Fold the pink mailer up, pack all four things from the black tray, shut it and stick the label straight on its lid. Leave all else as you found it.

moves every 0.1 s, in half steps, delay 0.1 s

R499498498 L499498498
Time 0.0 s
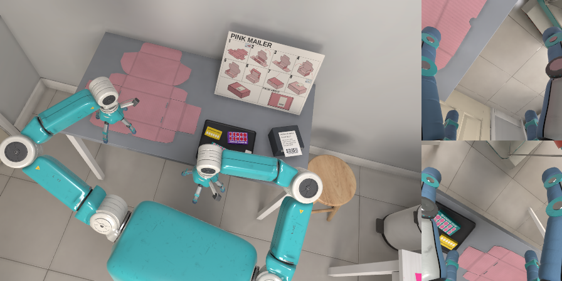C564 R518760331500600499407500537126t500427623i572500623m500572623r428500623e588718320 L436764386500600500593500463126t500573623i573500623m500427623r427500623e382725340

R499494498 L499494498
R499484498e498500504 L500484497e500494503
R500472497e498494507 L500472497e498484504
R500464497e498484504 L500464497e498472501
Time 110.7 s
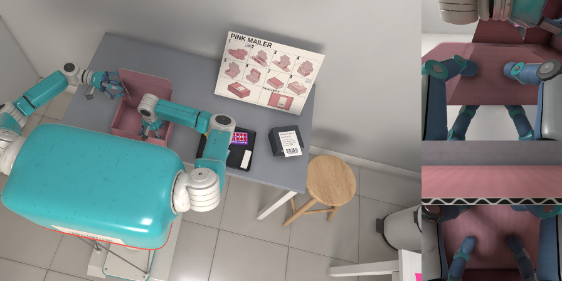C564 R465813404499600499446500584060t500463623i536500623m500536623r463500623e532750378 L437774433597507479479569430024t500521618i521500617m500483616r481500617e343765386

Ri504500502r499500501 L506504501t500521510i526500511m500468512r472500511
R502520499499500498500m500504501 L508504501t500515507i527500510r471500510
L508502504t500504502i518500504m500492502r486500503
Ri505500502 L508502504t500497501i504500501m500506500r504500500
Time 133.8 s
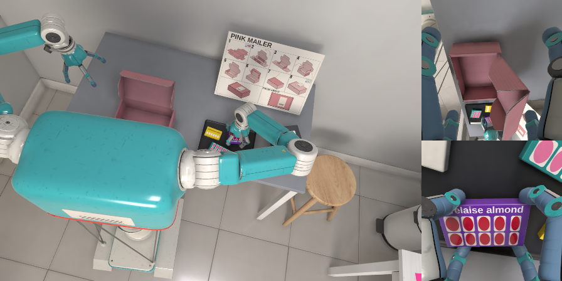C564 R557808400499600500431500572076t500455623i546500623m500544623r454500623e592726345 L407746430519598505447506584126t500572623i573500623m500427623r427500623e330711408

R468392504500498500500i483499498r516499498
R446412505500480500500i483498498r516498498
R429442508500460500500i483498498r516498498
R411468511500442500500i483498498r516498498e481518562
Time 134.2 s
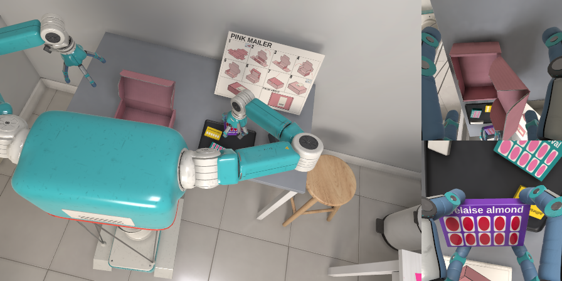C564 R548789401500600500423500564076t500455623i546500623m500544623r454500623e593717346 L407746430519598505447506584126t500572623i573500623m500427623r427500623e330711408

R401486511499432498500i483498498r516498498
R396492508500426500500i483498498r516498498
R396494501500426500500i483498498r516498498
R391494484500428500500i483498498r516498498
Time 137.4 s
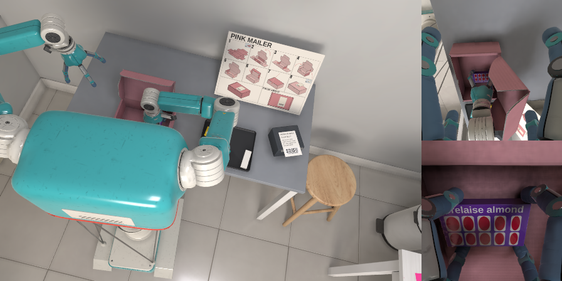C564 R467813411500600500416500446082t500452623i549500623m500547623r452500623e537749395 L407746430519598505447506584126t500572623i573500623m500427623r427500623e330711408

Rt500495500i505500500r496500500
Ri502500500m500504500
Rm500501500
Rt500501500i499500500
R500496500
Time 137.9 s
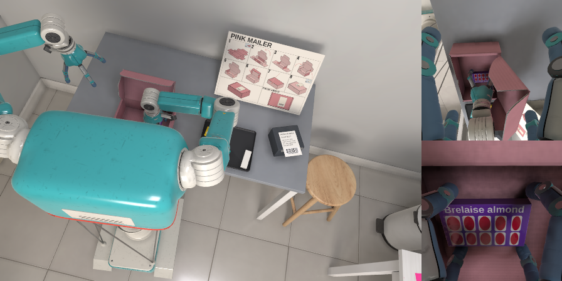C564 R467813411500600500416500446094t500446623i554500623m500553623r447500623e537749395 L407746430519598505447506584126t500572623i573500623m500427623r427500623e330711408

hold
hold
R500490497
R499454498
R498416497
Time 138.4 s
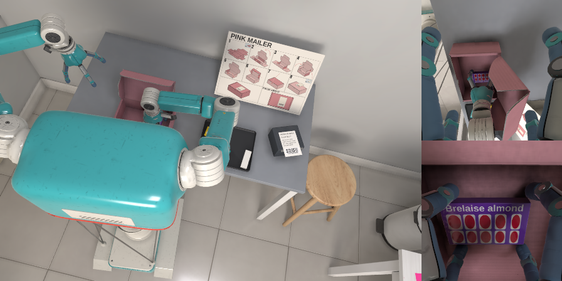C564 R467811411500600500416500446093t500447623i554500623m500553623r447500623e537749396 L407746430519598505447506584126t500572623i573500623m500427623r427500623e330711408

R496390485
R498384471
R514418445
R538464424
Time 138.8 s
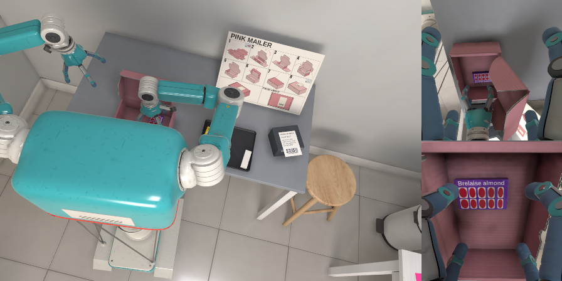C564 R467788407500600501416500445093t500447623i554500623m500553623r447500623e539739400 L407746430519598505447506584126t500572623i573500623m500427623r427500623e330711408

R569488436
R593494461
R604494475
R602494479497504500500t500499500i501500500m500501500r499500500
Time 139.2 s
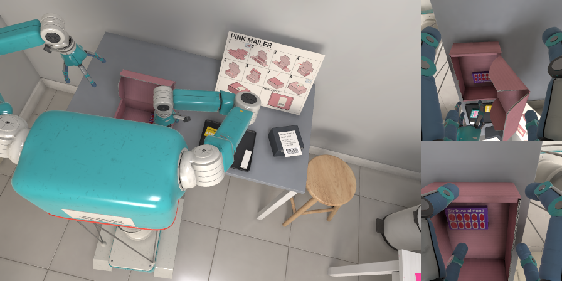C564 R484785395500600501416500445093t500447623i554500623m500553623r447500623e553737394 L407746430519598505447506584126t500572623i573500623m500427623r427500623e330711408

R583496488498528501500
R568500497500554500500
R558502501500566500500
R557502503500568500500
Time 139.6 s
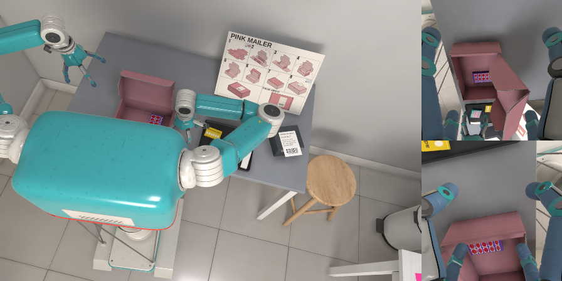C564 R501785393499600500405500470094t500446623i554500623m500554623r446500623e571733381 L407746430519598505447506584126t500572623i573500623m500427623r427500623e330711408

R560500503500568500500
R558500501500568500500
R555502497500566500500
R548502491500566500500
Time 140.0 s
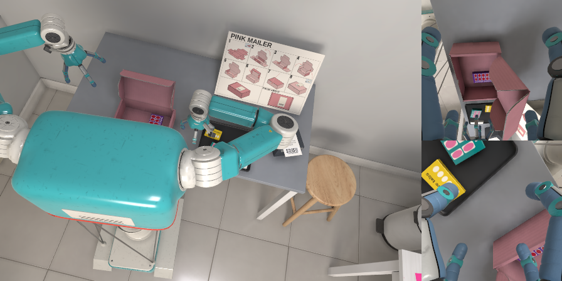C564 R514786394500600500402500521094t500446623i554500623m500554623r446500623e581731370 L407746430519598505447506584126t500572623i573500623m500427623r427500623e330711408

R542500483500568500500
R538500477500568500500
R536502475500566500500
R535502474500566500500
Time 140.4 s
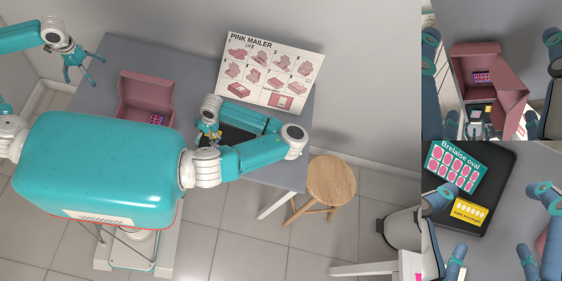C564 R523787391500600500426500567094t500446623i554500623m500554623r446500623e587728359 L407746430519598505447506584126t500572623i573500623m500427623r427500623e330711408

R535500474500568500500
R535506474500564500500
R543534470500542500500
R546560468500518500500
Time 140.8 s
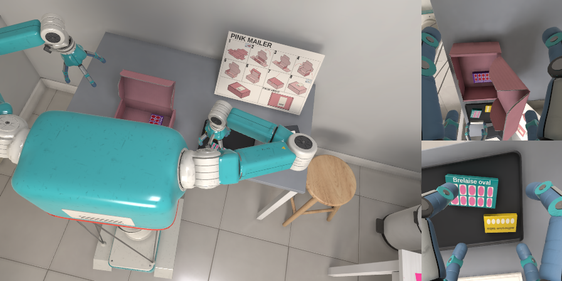C564 R532791384500600500467500594094t500446623i554500623m500554623r446500623e592724346 L407746430519598505447506584126t500572623i573500623m500427623r427500623e330711408

R530544477
hold
R500498500
R499498498500500500500
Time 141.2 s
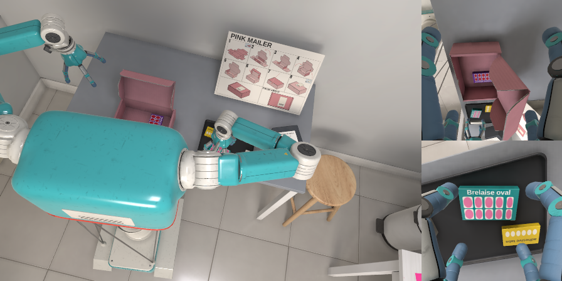C564 R536797382500600500468500595094t500446623i554500623m500554623r446500623e593724341 L407746430519598505447506584126t500572623i573500623m500427623r427500623e330711408

R500504500t500501500
R504530505t500505500i494500500m500494500r506500500
R507552512t500501500i498500500m500498500r501500500
R506540508t500504500i493500500m500493500r506500500
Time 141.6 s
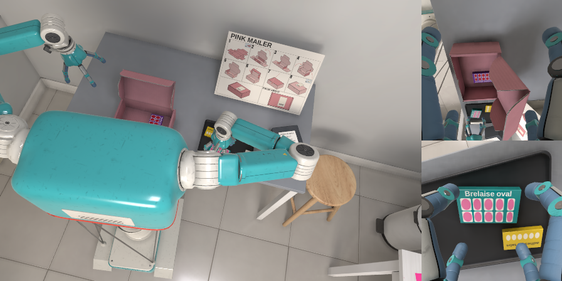C564 R537801383500600500469500595090t500449623i552500623m500552623r448500623e593726341 L407746430519598505447506584126t500572623i573500623m500427623r427500623e330711408

Rt500499500i501500500m500501500r499500500
hold
Rt500498500
hold
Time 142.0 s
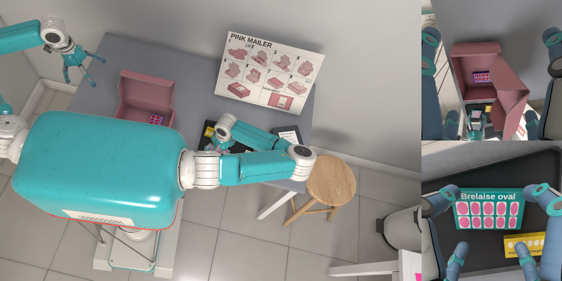C564 R537805383500600500469500595089t500449623i551500623m500551623r449500623e592729342 L407746430519598505447506584126t500572623i573500623m500427623r427500623e330711408

R500500500
R500512500
R499528498
R499534498
R500530500t500505500i496500500m500496500r504500500
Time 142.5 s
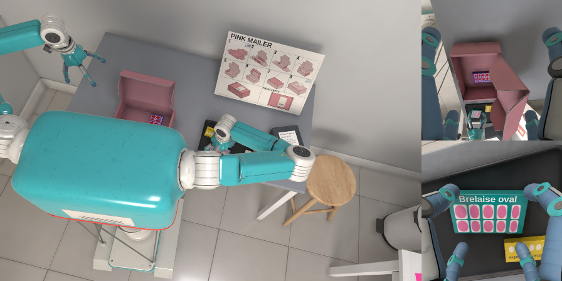C564 R537808383500600500469500595090t500448623i552500623m500552623r448500623e592732342 L407746430519598505447506584126t500572623i573500623m500427623r427500623e330711408

R502518499t500513500i488500500m500488500r512500500
hold
Rt500504500i488500500m500488500r507500500
Rt500499500i496500500m500497500r504500500
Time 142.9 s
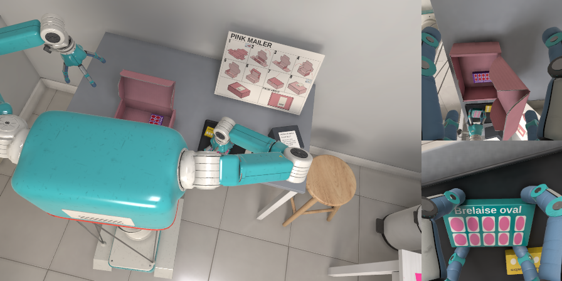C564 R537812384500600500469500595078t500455624i548500623m500546623r452500623e591734341 L407746430519598505447506584126t500572623i573500623m500427623r427500623e330711408

Rt500504499i490500499m500490499r511500499
Rt500510498i483500498m500484497r518500497
Rt500511498i482500498m500483497r519500497
Rm500483497
Rr517500498
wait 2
R500470500
R497438500
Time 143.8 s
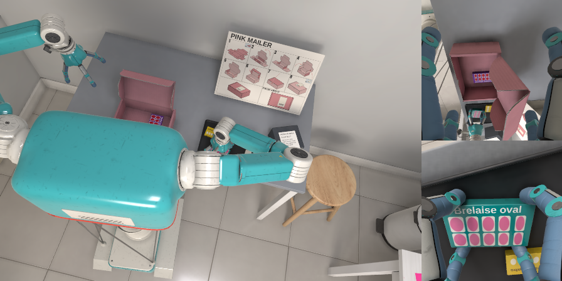C564 R537812384499600500469500595076t500455623i547500623m500544623r454500623e591734341 L407746430519598505447506584126t500572623i573500623m500427623r427500623e330711408

R488406507
R474390515500496500500
R466412521500478500500
R461446522500458500500
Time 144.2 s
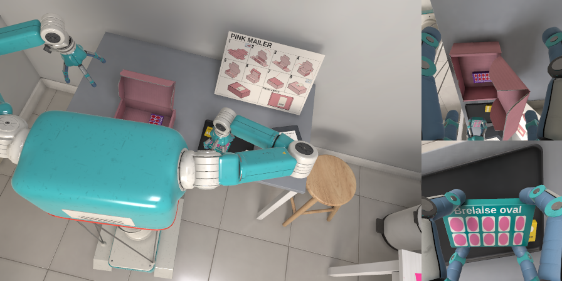C564 R534795385500600500467500595076t500455623i547500623m500544623r454500623e592726344 L407746430519598505447506584126t500572623i573500623m500427623r427500623e330711408

R458472524500440500500i483499498r517499498
R456486525499430498500i483499498r517499498
R455494526499426498500i483499498r517499498
R454494525500426500500i483498498r517498498
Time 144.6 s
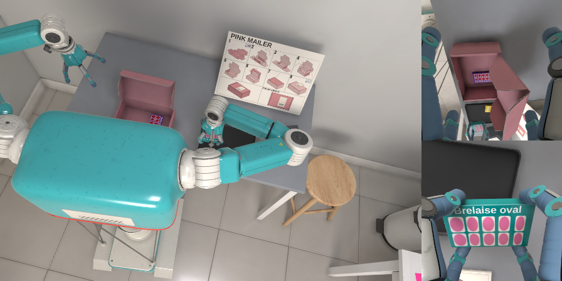C564 R524787391500600500427500568076t500455623i547500623m500544623r454500623e587729359 L407746430519598505447506584126t500572623i573500623m500427623r427500623e330711408

R452494519500426500500i483498498r517498498
R447494512500426500500i483498498r517498498e467508557
R440494503500426500500i483498498r517498498
R435494493500426500500i483498498r517498498
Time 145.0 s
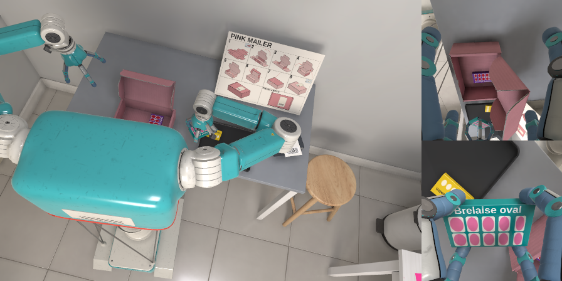C564 R515786395500600500403500525076t500455623i547500623m500544623r454500623e582731368 L407746430519598505447506584126t500572623i573500623m500427623r427500623e330711408

R434494492500426500500i483498498r517498498
R432492493500428500500i483498498r517498498
R426494495500434500500i483498498r517498498
R420496500500446500500i483498498r517498498
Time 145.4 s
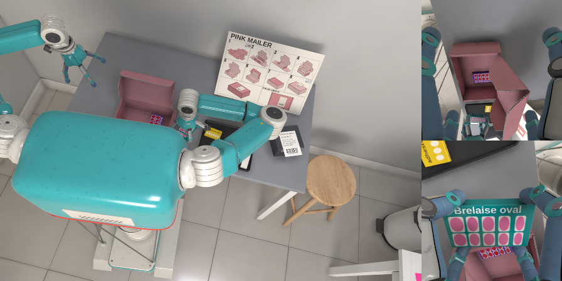C564 R500785394500600500405500469076t500455623i547500623m500544623r454500623e571734381 L407746430519598505447506584126t500572623i573500623m500427623r427500623e330711408

R403498510501468502500i483498498r517498498
R386500521i483498498r517498498
R379500525i483497498r517497498
R380500527i483497498r517497498
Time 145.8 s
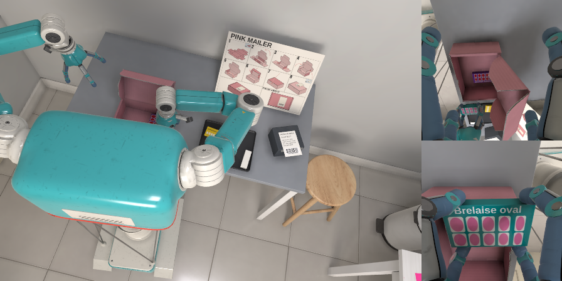C564 R479786396500600500416499445076t500455623i547500623m500544623r454500623e552737395 L407746430519598505447506584126t500572623i573500623m500427623r427500623e330711408

R394502535502500499500i483497498r517497498
R409502545i483497498r517497498
R423502555i483497498r517497498
R434506559i483497498r517497498
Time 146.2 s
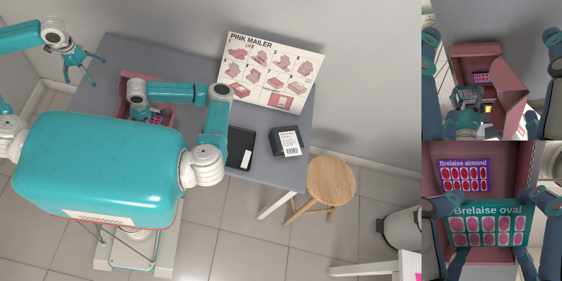C564 R456787404501600500416500446076t500455623i547500623m500544623r454500623e528738403 L407746430519598505447506584126t500572623i573500623m500427623r427500623e330711408

R456526548i483497498r517497498
R478548534i483497498r517497498
R495564516i483497498r517497498
R501570504i483497498r517497498
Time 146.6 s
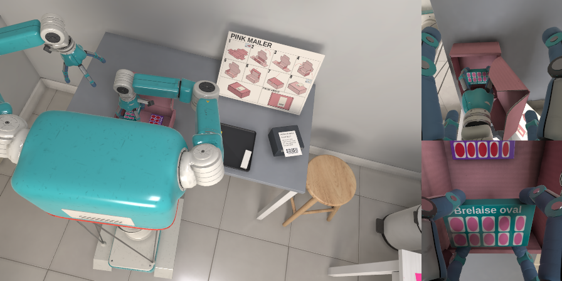C564 R445793414500600499416500446076t500455623i547500623m500544623r454500623e517739403 L407746430519598505447506584126t500572623i573500623m500427623r427500623e330711408

R500570500i483497498r517497498
R500562500i483497498r517497498
R502546499i483497498r517497498
R500528497t500510499i483497498r517497498
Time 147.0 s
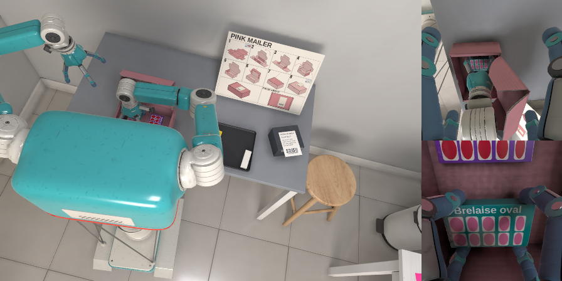C564 R445808415500600500416500446076t500455623i547500623m500544623r454500623e515746400 L407746430519598505447506584126t500572623i573500623m500427623r427500623e330711408

R500512497i483497498m500484498r517497498
Ri483497498r517497498
Ri483496498r517496498
Ri483496498r517496498
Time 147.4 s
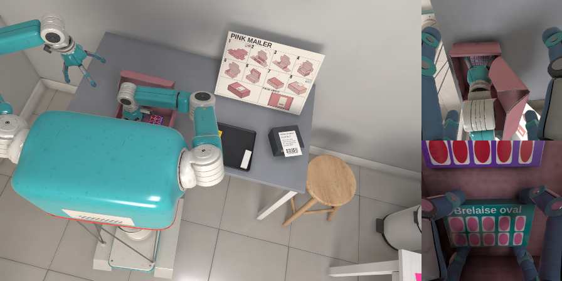C564 R445812415500600500416500446076t500455623i547500623m500544623r454500623e515748399 L407746430519598505447506584126t500572623i573500623m500427623r427500623e330711408

Rt500507500i487497499m500488499r513497499
Rt500503500i496499500m500496500r504499500
Rt500499500i501500500m500501500r499500500
Rt500498500i502500500m500502500r498500500
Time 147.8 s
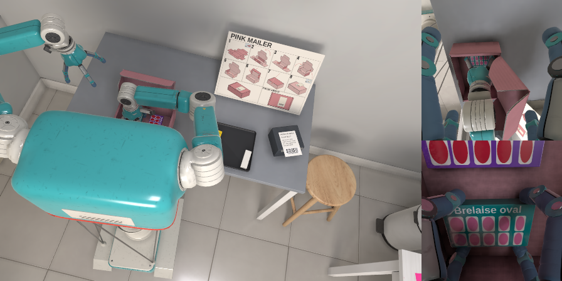C564 R445812415500600500416500446077t500454623i547500623m500545623r454500623e515748399 L407746430519598505447506584126t500572623i573500623m500427623r427500623e330711408

Rt500497500i503500500m500503500r497500500
Rt500496500i504500500m500504500r496500500
Rt500493500i507500500m500508500r494500500
Rt500495500i505500500m500506500r496500500
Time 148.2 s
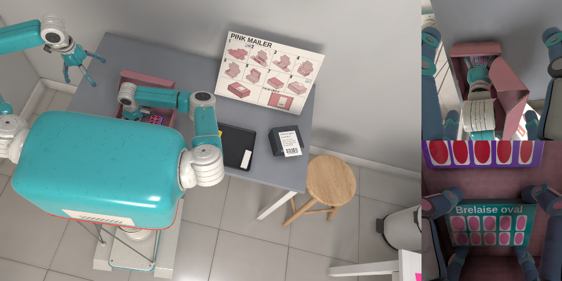C564 R445812415500600500416500446085t500450623i551500623m500549623r450500623e515748399 L407746430519598505447506584126t500572623i573500623m500427623r427500623e330711408

Ri501500500
Ri499500500m500501500
hold
hold
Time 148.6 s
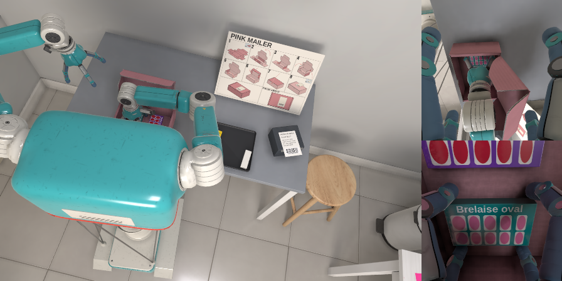C564 R445812415500600500416500446094t500446623i554500623m500554623r447500623e515748399 L407746430519598505447506584126t500572623i573500623m500427623r427500623e330711408

R499496498
hold
R499490498
R499456498
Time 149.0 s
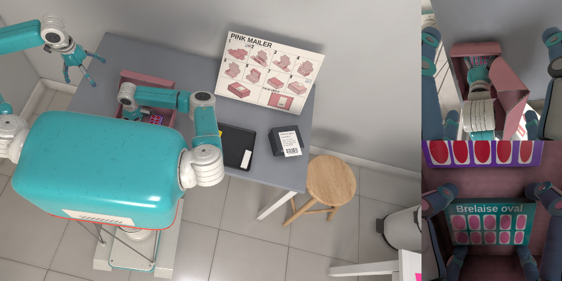C564 R445812415500600500416500446094t500446623i554500623m500554623r447500623e515748399 L407746430519598505447506584126t500572623i573500623m500427623r427500623e330711408

R500416497
R496388488
R501384474
R536422448
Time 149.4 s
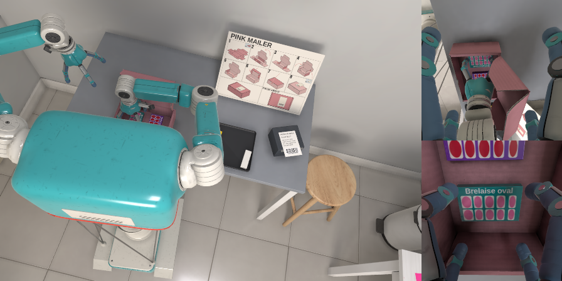C564 R445793414500600500416500446094t500446623i553500623m500554623r447500623e517738403 L407746430519598505447506584126t500572623i573500623m500427623r427500623e330711408

R577466430
R600490433
R608494447
R614494459
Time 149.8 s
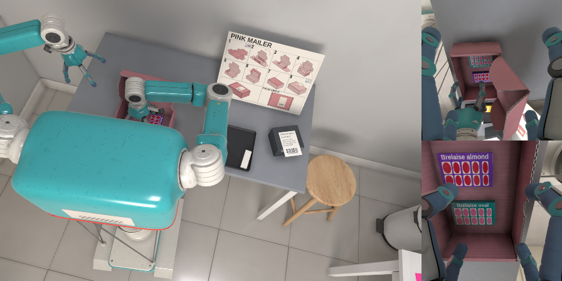C564 R459786402500600501416500446094t500446623i553500623m500554623r447500623e531739402 L407746430519598505447506584126t500572623i573500623m500427623r427500623e330711408

R620494467
R622496469
R615496474497504500500t500505500i496500500m500497500r504500500
R589498499498530501500i495500500m500496500r505500500
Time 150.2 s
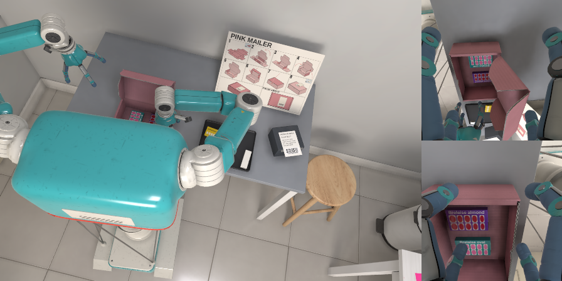C564 R485785395500600501416500446094t500446623i553500623m500554623r447500623e557736392 L407746430519598505447506584126t500572623i573500623m500427623r427500623e330711408

R564500522500558500500i495500500m500496500r505500500
R551502535499570498500t500502500i495500500m500496500r505500500
R550502537499570498500i495500500m500496500r505500500
R551502535500570500500t500502500m500495500
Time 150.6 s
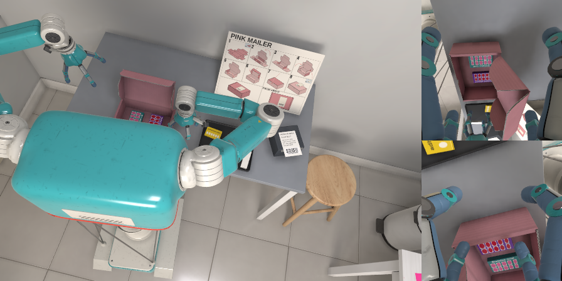C564 R501786398500600500402500479085t500451623i548500623m500550623r452500623e572734381 L407746430519598505447506584126t500572623i573500623m500427623r427500623e330711408

R548500531501572502500t500502500
R547500520500572500500t500503500
R544502505500570500500t500502500i495500500m500496500r505500500
R542502496502570499500t500506500i489500499m500490499r511500499
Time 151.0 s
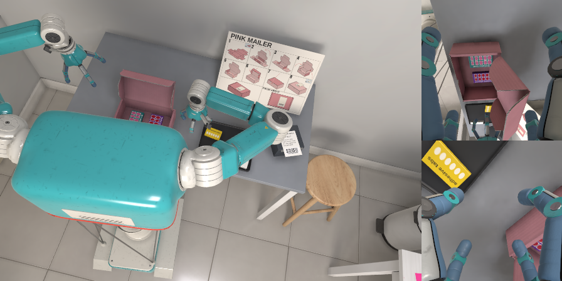C564 R512786405499600500406500533079t500453623i545500623m500545623r455500623e577733374 L407746430519598505447506584126t500572623i573500623m500427623r427500623e330711408

R542500493502570499500t500502500i497500500m500497500r503500500
R542502493500570500500i503500500m500502500r497500500
R545508494500566500500
R552534493500546500500t500499500
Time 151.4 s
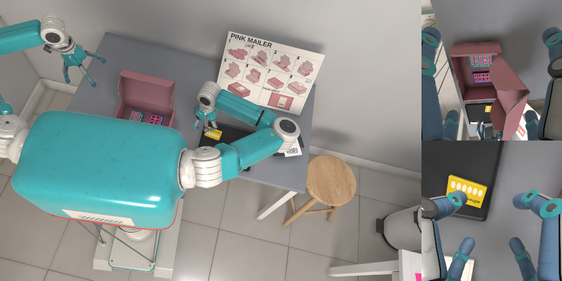C564 R521787404500600500436500576070t500457623i540500623m500541623r460500623e583732366 L407746430519598505447506584126t500572623i573500623m500427623r427500623e330711408

R557558493500522500500
R536544495500508500500
R512514496i501500500r499500500
hold
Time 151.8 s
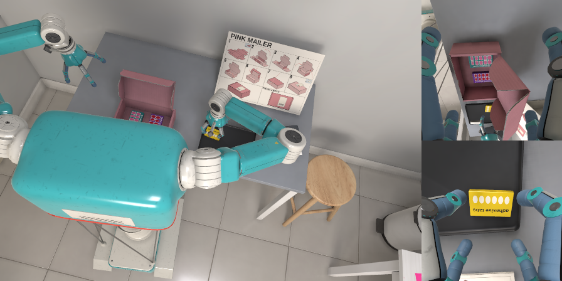C564 R532796403500600500455500589074t500456623i544500623m500544623r456500623e586733357 L407746430519598505447506584126t500572623i573500623m500427623r427500623e330711408

hold
R502528506500504500500
R504556512500506500500
R502554509
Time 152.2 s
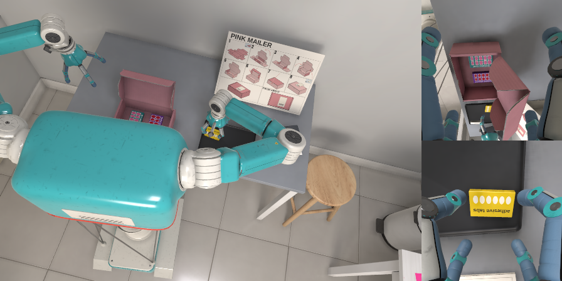C564 R532799404500600500456500590074t500456623i544500623m500544623r456500623e586734357 L407746430519598505447506584126t500572623i573500623m500427623r427500623e330711408

R501540502
R499534498
R500530500t500504500i496500500m500496500r504500500
R500518500t500512500i488500500m500488500r512500500
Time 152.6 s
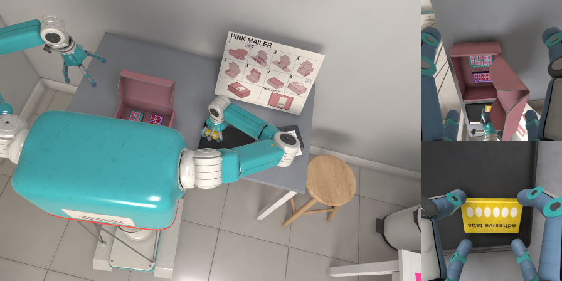C564 R532811405500600500457500590074t500456623i544500623m500544623r456500623e584741357 L407746430519598505447506584126t500572623i573500623m500427623r427500623e330711408

Rt500512500i488500500m500488500r512500500
R500498497t500509500i488500500m500488500r508500500
Rt500503499i495500499m500494499r506500499
Rt500508497i489500497m500487496r513500497
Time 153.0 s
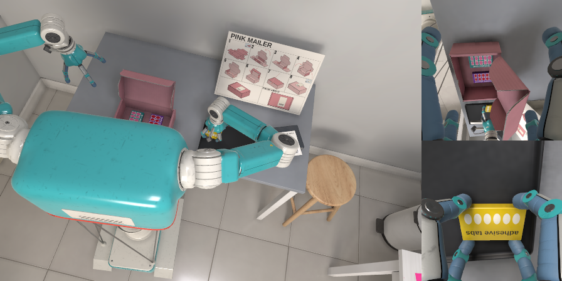C564 R532812405500600500457500590063t500462624i538500624m500539624r461500624e584742357 L407746430519598505447506584126t500572623i573500623m500427623r427500623e330711408

Rt500512496i483500495m500481494r519500495
Rr518500495
Rm500483496
hold
